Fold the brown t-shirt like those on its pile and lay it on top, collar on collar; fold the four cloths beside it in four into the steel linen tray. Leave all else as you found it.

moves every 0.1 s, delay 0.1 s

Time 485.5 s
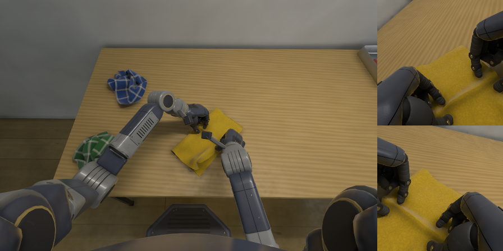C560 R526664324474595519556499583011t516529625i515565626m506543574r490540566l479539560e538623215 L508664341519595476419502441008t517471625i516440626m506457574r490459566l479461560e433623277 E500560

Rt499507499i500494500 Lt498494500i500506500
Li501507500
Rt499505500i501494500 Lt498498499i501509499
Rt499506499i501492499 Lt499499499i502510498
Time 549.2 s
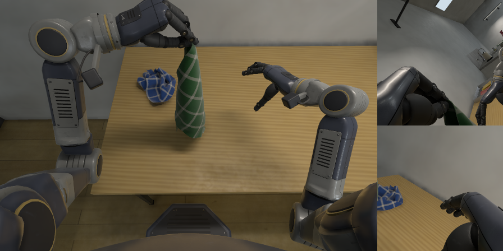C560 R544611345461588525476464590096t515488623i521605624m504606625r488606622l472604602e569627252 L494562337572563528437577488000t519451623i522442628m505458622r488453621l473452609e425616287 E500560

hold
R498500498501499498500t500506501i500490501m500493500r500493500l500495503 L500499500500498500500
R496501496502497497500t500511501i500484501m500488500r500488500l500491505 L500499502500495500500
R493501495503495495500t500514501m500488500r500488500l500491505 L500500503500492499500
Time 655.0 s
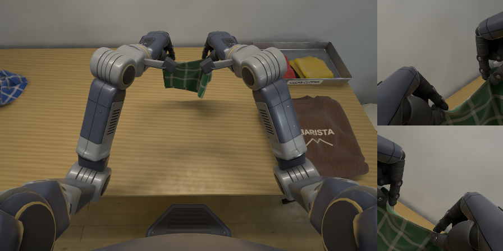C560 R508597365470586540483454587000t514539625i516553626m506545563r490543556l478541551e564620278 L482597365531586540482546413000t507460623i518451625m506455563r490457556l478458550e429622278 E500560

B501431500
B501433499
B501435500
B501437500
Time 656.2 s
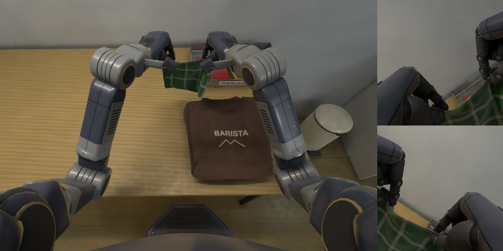C560 R508597365470586540483454587000t514539625i516553626m506545563r490543556l478541551e564620278 L482597365531586540482546413000t507460623i518451625m506455563r490457556l478458550e429622278 E500560

B501463500
B501467500
B500471500
B500475500
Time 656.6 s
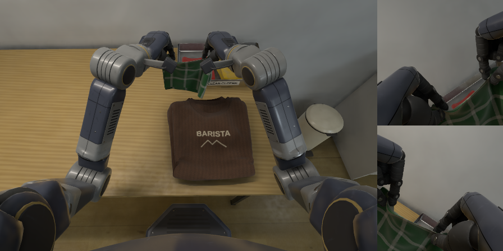C560 R508597365470586540483454587000t514539625i516553626m506545563r490543556l478541551e564620278 L482597365531587540482546413000t507460623i518451625m506455563r490457556l478458550e429622278 E500560

B500479500
B501483500
B501486500
B500490500
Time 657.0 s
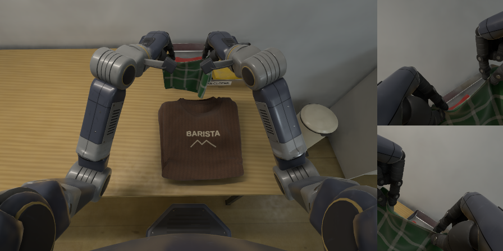C560 R508597365470586540483454587000t514539625i516553626m506545563r490543556l478541551e564620279 L482597365531586540482546413000t507460623i518451625m506455563r490457556l478458550e429622278 E500560

hold
hold
hold
hold
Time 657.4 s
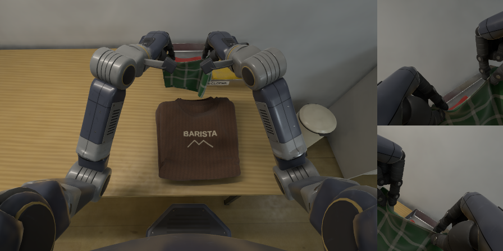C560 R508597365470586540483454587000t514539625i516553626m506545563r490543556l478541551e564620279 L482597365531586540482546413000t507460623i518451625m506455563r490457556l478458550e430622278 E500560

hold
hold
hold
hold
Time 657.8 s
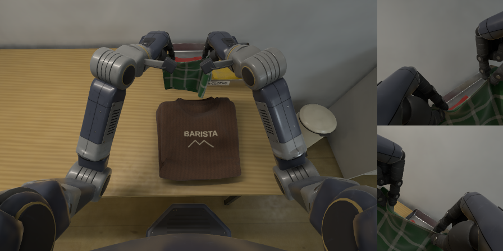C560 R508597365470586540483454587000t514539625i516553626m506545563r490543556l478541551e564620278 L482597365531586540482546413000t507460623i518451625m506455563r490457556l478458550e429622278 E500560

hold
R500499499 L500499499
hold
hold
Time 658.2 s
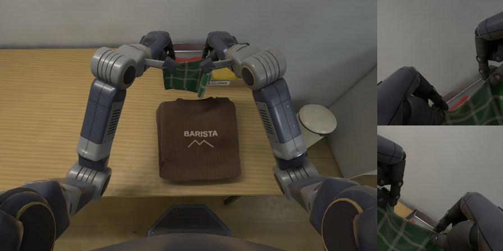C560 R508597365470587540483454587000t514539625i516553626m506545563r490543556l478541551e564620279 L482597365531586540482546413000t507459623i518452625m506455563r490457556l478458550e430621278 E500560

hold
hold
hold
hold
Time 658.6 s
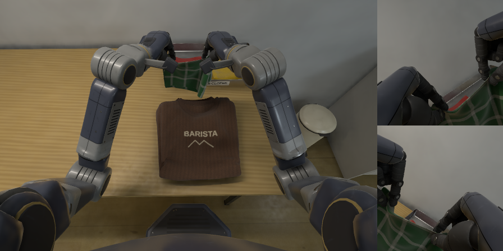C560 R508597365470587540483454587000t514539625i516553626m506545563r490543556l478541551e564620279 L482597365531586540482546413000t507459623i518452625m506455563r490457556l478458550e430621278 E500560

hold
hold
hold
hold
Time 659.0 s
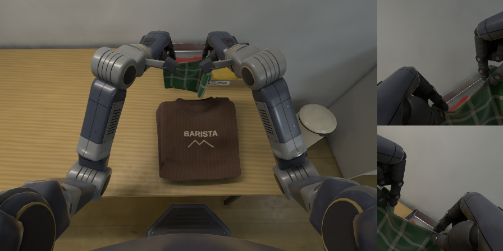C560 R508597365470587540483454587000t514539625i516553626m506545563r490543556l478541551e564620279 L482597365531586540482546413000t507459623i518452625m506455563r490457556l478458550e430621278 E500560

hold
hold
hold
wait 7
R500499499e501502504 Le499502504
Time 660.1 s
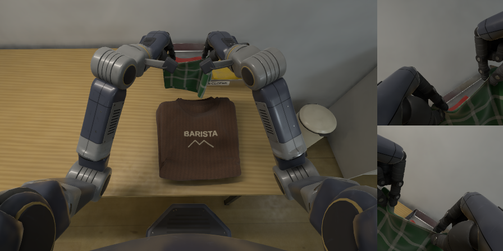C560 R508597365470587540483454587000t514539625i516553626m506545563r490543556l478541551e564620279 L482597365531586540482546413000t507459623i518452625m506455563r490457556l478458550e430621278 E500560

Re502504509 Le498505508
Re503506512 L499498499e498507512
R501498499e503507514 Le498507514
Re503507516 Le498508516
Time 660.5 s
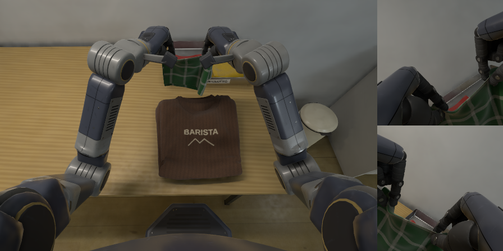C560 R508592365470587540483454587000t514539625i516553626m506545563r490543556l478541551e565617283 L482592365531586540482546413000t507459623i518452625m506455563r490457556l478458550e429619283 E500560

Re503508517 Le498508516
Re502507516 L499499498e498508516
R501499499e502506515 Le498507515
Re502505513 L499499499e499506513
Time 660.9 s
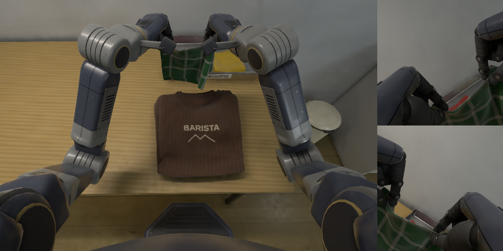C560 R508584365470586540483454587000t514539625i516553626m506545563r490543556l478541551e566613289 L482584365531586540482546413000t507459623i518452625m506455563r490457556l478458550e429614289 E500560

Re501504510 Le499504511
Re500503507 L499500499e499503507
R501500499 Le499502503
hold
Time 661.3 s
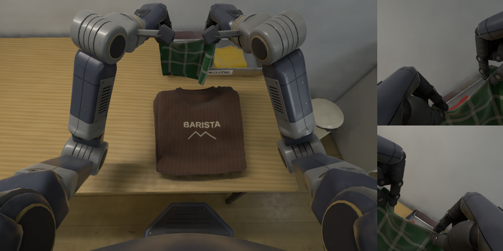C560 R508580365470586540483454587000t514539625i516553626m506545563r490543556l478541551e566610292 L482579365531586540482546413000t507459623i518452625m506455563r490457556l478458550e428612292 E500560

hold
hold
R500500504501500500500t506537480i508463478 L499500504501500500500t512467483i507534478
R500501510502500500500t505533484i507467483 L499501510502500500500t511471486i506530482
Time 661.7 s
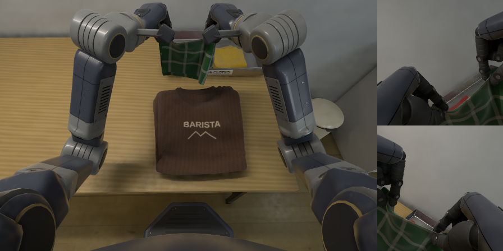C560 R508580366470586541483453587000t514539625i516553626m506545563r490543556l478541551e566610293 L482579366531586540482547413000t507459623i518452625m506455563r490457556l478458550e428612293 E500560

R500502517503500500500t504529486i506471485 L498502517503500500500t511474489i505527485
R499502522504500500500t503527488i505473487 L498502522504501500500t510477490i504524487
R499503525505500500500t503526489i505475488 L497503525506501500500t510479492i504523489
R499504528506501500500t503525490i504476489 L497504528506500500500t510480492i504521489
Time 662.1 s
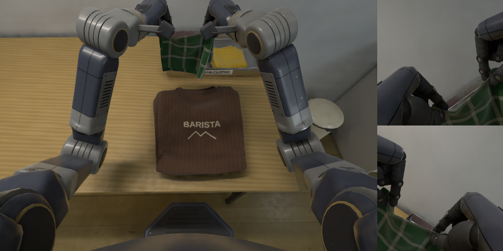C560 R507581375470584545483449584000t515539625i517553626m506545563r490543556l478541551e565610293 L482580375531584545481552416000t507460623i518451625m506455563r490457556l478458550e428612293 E500560

R499504529506501500500t503524491i504477490 L497505529506500500500t509480493i503520490
R499505528506500500500t503523491i504478490 L498505529506500500500
R499506528507500500500 L498506528506500500500t510481494
R499506529507501500500t502522491i503478491 L498506528507500500500i503519491
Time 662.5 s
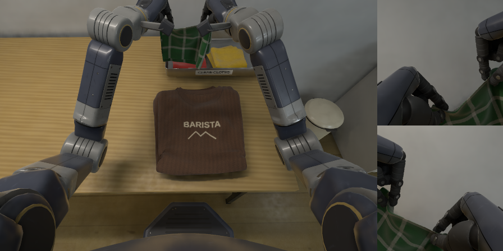C560 R507583388470580552483442579000t514539625i516553626m506545563r490543556l478541551e564609294 L481583388531580551481558421000t507460623i518451625m506455563r490457556l478458550e429611294 E500560

R500506528506501500500i504479491e500495505 L499507528507500500500
R500507528506500500500t502521492 L499507528506500500500t509482494
R501507528506500500500 L500507528506500500500i503519491
R501508527506500500500 L499508528506500500500
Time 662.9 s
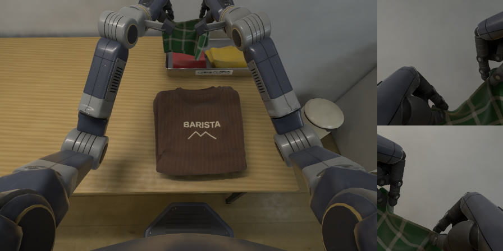C560 R506586401471575559484435575000t514539625i516553626m506545563r490543556l478541551e563607296 L481585401532575558481565426000t507460624i517451625m506455563r490457556l478458550e429609296 E500560

R501508527505500500500 L499509528505500500500
R501509528505500500500 L500509527505500500500
R501510528505501500500 L500510527505500500500
R502511527505501500500 L500511527505500500500
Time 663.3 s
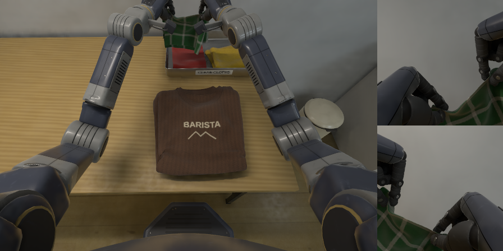C560 R507590413471571564484430570000t514539625i516553626m506545563r490543556l478541551e561604300 L481589414532571563481569431000t507460624i518451625m506455563r490457556l478458550e430605300 E500560

R502511526505500500500 L500512527505500500500
R501512526504500500500i504479492 L501513526505500500500
R501513526504500500500 L501513525504500499500
R501513525504500500500 L502513523504500499500
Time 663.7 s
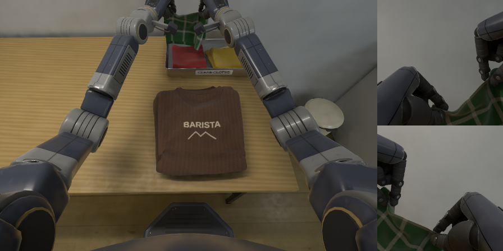C560 R507595425471567568483427566000t514538625i516552626m506545563r490543556l478541551e559598305 L482595426533567567481574435000t507460624i518451625m506455563r490457556l478458550e430599305 E500560

R501510519504500500500 L505510517504501500500e484462520
R501507512 L500508512503500500500e480455519
R500505508502500501500 L495508509501498500500e487456517
R500504507502501501500 L496506507501499500500e498458515
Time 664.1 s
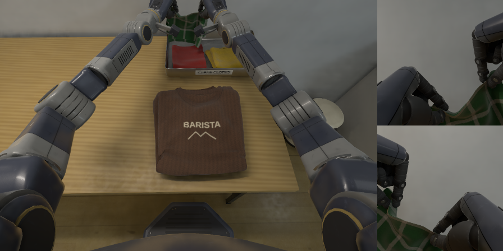C560 R507599433471565571483424563000t514538625i516552626m506545563r490543556l478541551e559591309 L482599433533565569481576438000t507460624i518451625m506455563r490457556l478458550e424582312 E500560

R500505508502501500500 L497504508502499500500e509466513
R500507508 L498504508502500500500
R502503506502500500500 L500502505501500501500
R502499501501500500500
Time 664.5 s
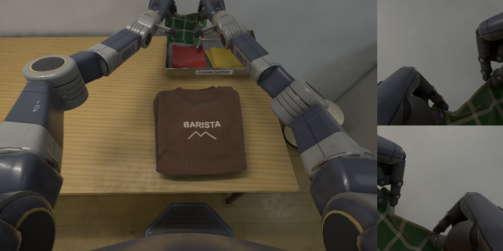C560 R507601437471563572484422561000t514538625i516552626m506545563r490543556l478541551e557584312 L481601437532563571481578440000t507460624i518451625m506455563r490457556l478458550e428571317 E500560

hold
hold
hold
hold
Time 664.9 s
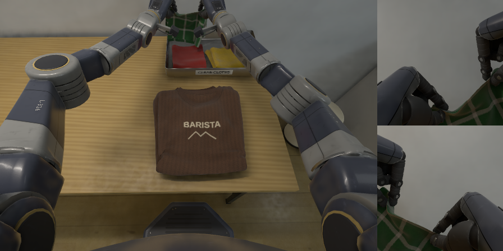C560 R507601437471563572484422561000t514538625i516552626m506545563r490543556l478541551e558584313 L482601438532563571481577440000t507460624i518451625m506455563r490457556l478458550e428572317 E500560

hold
hold
hold
hold
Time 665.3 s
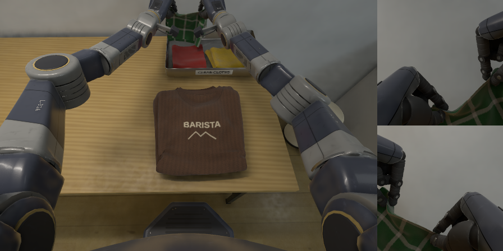C560 R507601437471563572484422561000t514538625i516552626m506545563r490543556l478541551e557584313 L482601437532563571481577439000t507460624i518451625m506455563r490457556l478458550e428572317 E500560

hold
hold
hold
hold
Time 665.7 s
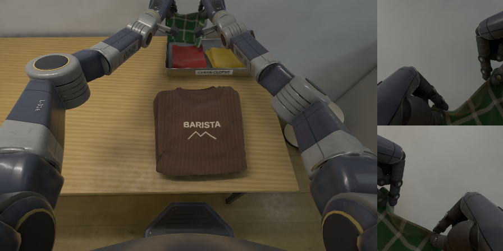C560 R507601437471563572484422561000t514538625i516552626m506545563r490543556l478541551e557584313 L482601437532563571481577439000t507460624i518451625m506455563r490457556l478458550e428572317 E500560

hold
hold
hold
hold
